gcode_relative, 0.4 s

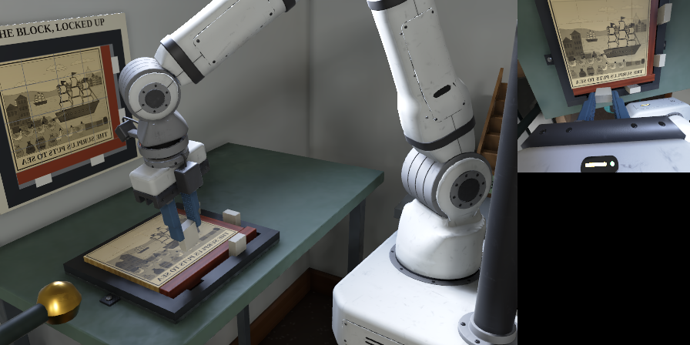R 330 347 105, 3 -19 -98, 5 -98 19, 29. Base. Camera -201 803 461, 60 -71 -37, -78 -63 -4

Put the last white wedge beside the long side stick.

G91 G1 X-23.5 Y19.7 Z-20.6 A-1.2 B0.4 C1.5 S20.0
